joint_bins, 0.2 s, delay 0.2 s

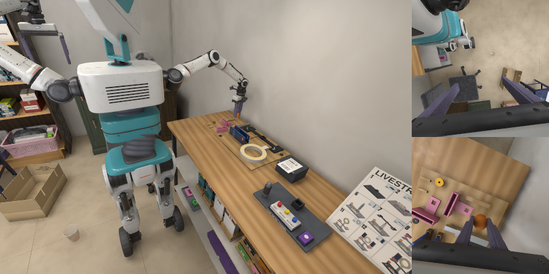R joints -51 117 -66 60 -144 -55 66, 121 -778 77, 0 0 -100, 24 -97 0, 35. L joints -11 135 45 99 -40 104 -141, 339 282 472, 0 0 -100, 0 100 0, 128. Torso joints 397. Base. Camera -866 93 720, 71 -43 -56, -48 -87 6

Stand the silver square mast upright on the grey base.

149 148 97 164 139 130 109 55 128 128 128 128 128 128 128 255 128 128 128 128
